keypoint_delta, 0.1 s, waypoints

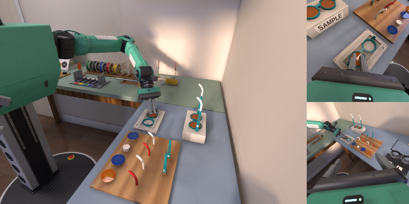R -316 190 280, 71 53 46, 52 5 -85, 110. L 6 429 676, 21 75 -62, -95 0 -31, 12. Base. Camera 456, 1 48 88, 100 -2 0

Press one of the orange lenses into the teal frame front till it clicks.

R501499500 L500479489456502487544502517 B500500500
